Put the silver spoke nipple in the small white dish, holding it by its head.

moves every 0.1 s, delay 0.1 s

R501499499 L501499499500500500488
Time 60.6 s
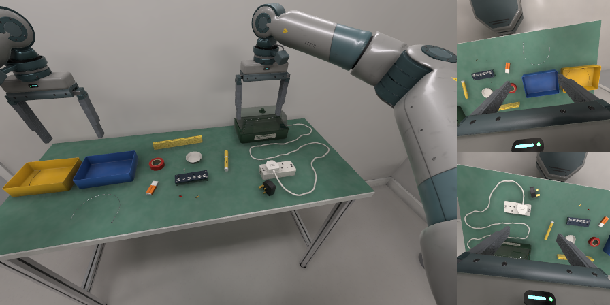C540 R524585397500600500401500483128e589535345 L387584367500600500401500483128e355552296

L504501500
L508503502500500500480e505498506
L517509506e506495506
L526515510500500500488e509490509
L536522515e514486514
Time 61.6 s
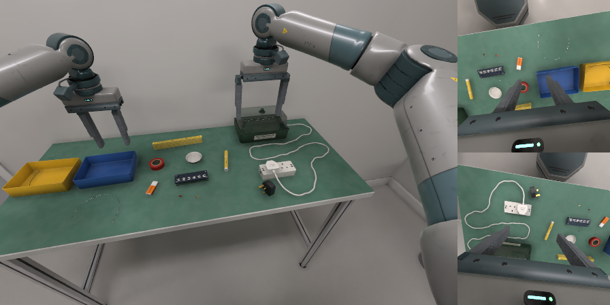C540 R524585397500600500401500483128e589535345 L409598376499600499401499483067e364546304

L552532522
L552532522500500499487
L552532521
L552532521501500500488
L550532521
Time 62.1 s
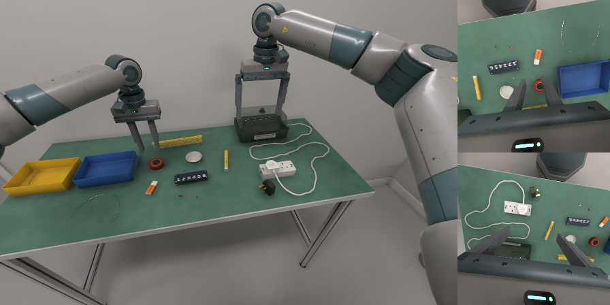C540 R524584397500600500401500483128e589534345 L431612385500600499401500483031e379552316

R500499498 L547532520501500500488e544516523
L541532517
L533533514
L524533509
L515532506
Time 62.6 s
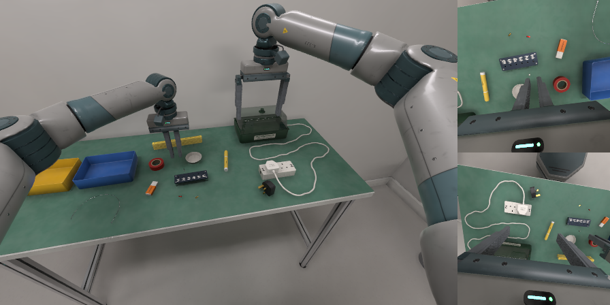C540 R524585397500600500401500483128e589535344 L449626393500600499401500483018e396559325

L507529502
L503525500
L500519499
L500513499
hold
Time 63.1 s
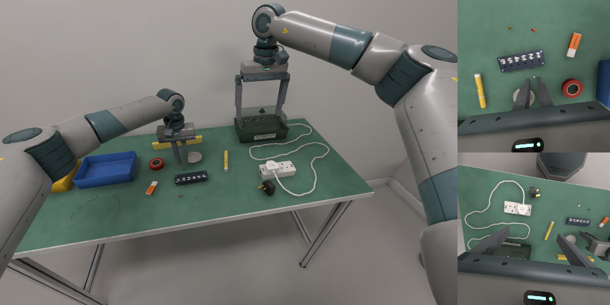C540 R524585397500600500401500483128e589535344 L452637394500600500401500483018e400566326

L500503499
hold
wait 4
L499498498
L499497497
hold
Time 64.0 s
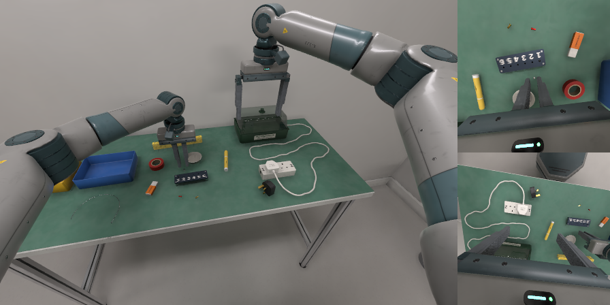C540 R524585397500600500401500483128e589535344 L452639394500600500401500483018e400568326

L499498498
hold
hold
L500503498
L500507498
L499511498
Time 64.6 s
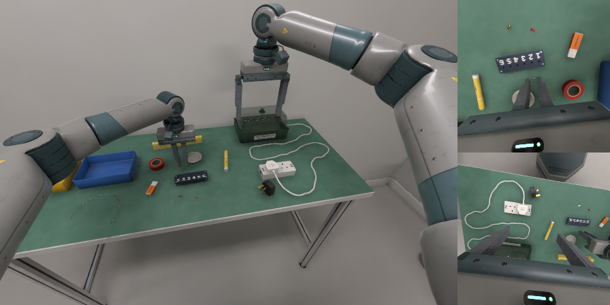C540 R524585397500600500401500483128e589535344 L452639394500600500401500483018e400567326

L499512499
L499512499
L500510499e505505501
L499507499e504503501
L499504499e503500501
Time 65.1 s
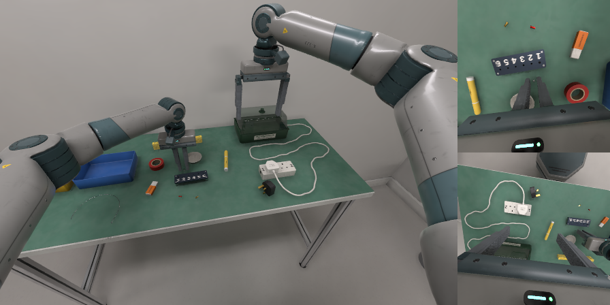C540 R524585397500600500401500483128e589535344 L451645394500600500401500483018e400570326

Le503501501
hold
hold
L500500498500500500488
hold
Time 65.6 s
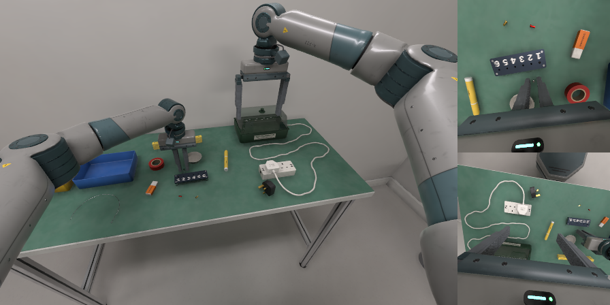C540 R524584397500600500401500483128e589534344 L451645394500600500401500483013e400570326

hold
hold
hold
hold
L500494499
L500487499
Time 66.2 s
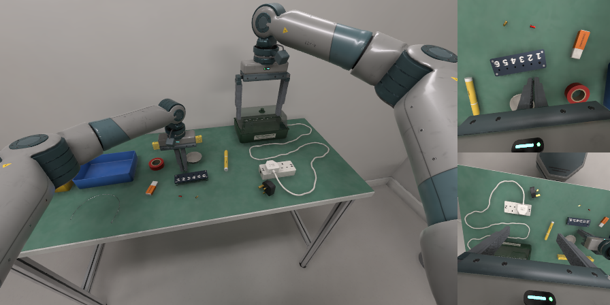C540 R524584397500600500401500483128e589534345 L451645394500600500401500483005e400570326

L501475502
L503466506
L509465519
L515470532
L519484540
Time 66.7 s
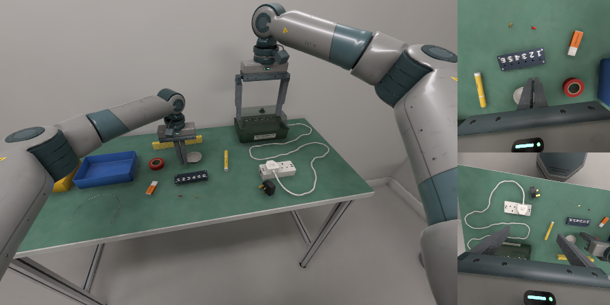C540 R524584397500600500401500483128e589534345 L453636396500600500401500483005e403565327

L519495540
L514508529
L508516517
L502518506
L499514501
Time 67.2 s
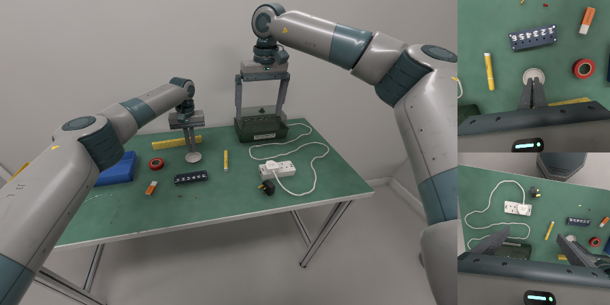C540 R524585397500600500401500483128e588534344 L459634410500600499401500483005e426564332

L499508499
hold
hold
hold
hold
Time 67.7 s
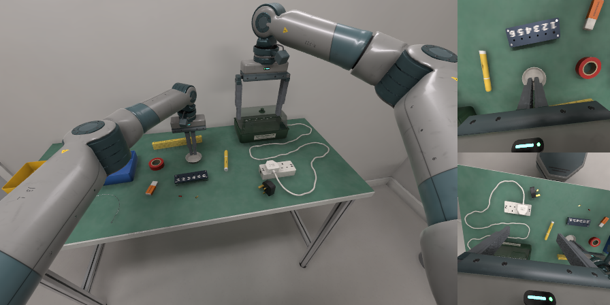C540 R524584397500600500401500483128e589534344 L460639412500600500401500483005e428566332

hold
hold
hold
L499499497
L499499496
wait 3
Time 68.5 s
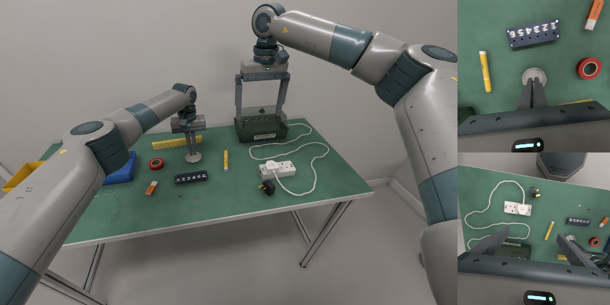C540 R524584397500600500401500483128e589534344 L460639411500600500401500483005e428566332

L499503498
L499508498
L499511498
L499512498
L499509498
L499507498
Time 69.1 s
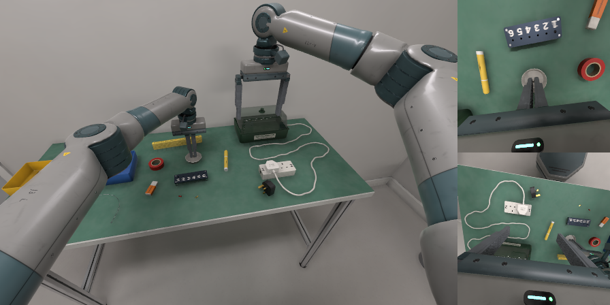C540 R524585397500600500401500483128e589534344 L460642411500600500401500483005e428568332

hold
hold
hold
hold
L499499497500500500513
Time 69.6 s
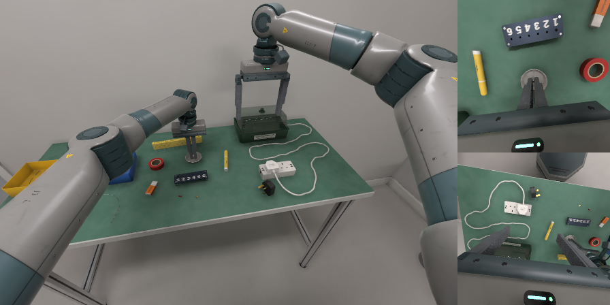C540 R524584397500600500401500483128e589534344 L459644411500600500401500483005e429569332

hold
hold
hold
L500495497
L500489497
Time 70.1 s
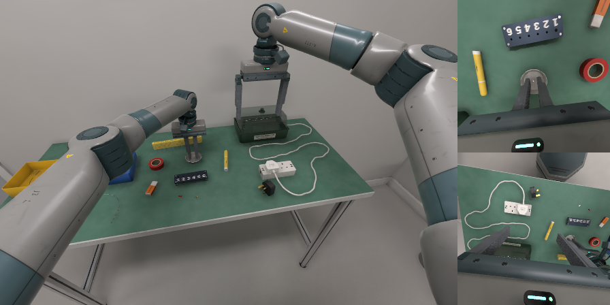C540 R524584397500600500401500483128e589534344 L459644411500600500401500483018e429569332

L500477498
L499464498e500479501
L499455498e500473501
Re497501501 L498451497
L499457497e503477501
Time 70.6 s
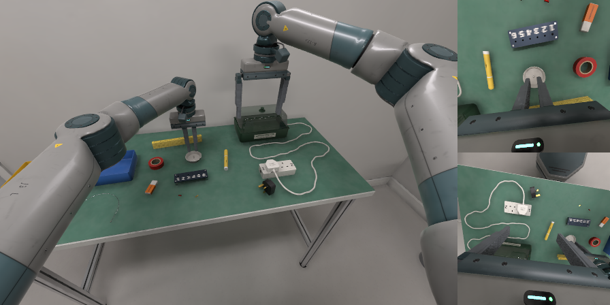C540 R524583397500600500401500483128e589533344 L460631411500600500401500483018e427561332

L499466497
L499480497
L499490498500500500500
hold
hold
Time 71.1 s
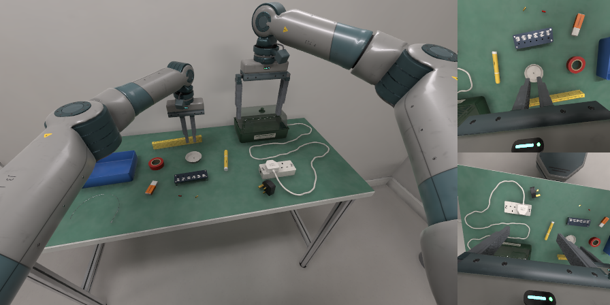C540 R524584397500600500401500483128e589534344 L460621411500600500401500483018e426555332

hold
hold
hold
hold
hold
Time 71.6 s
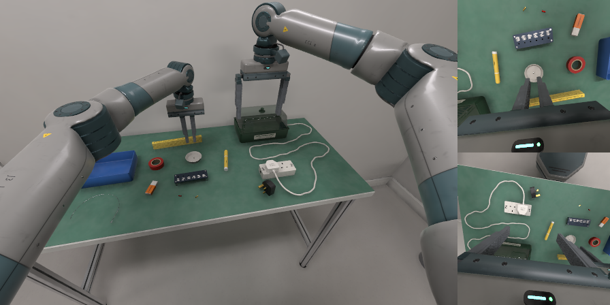C540 R524584397500600500401500483128e589534344 L459621411500600500401500483018e426555332

hold
hold
hold
hold
hold
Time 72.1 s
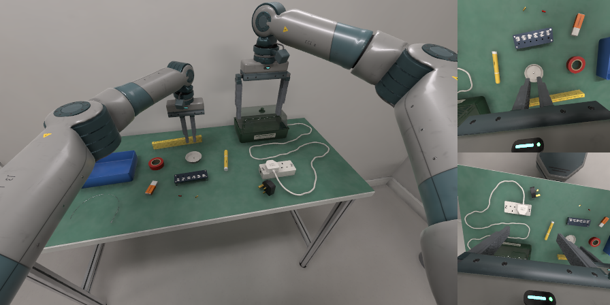C540 R524584397500600500401500483128e589534344 L460621411500600500401500483018e426555332

done
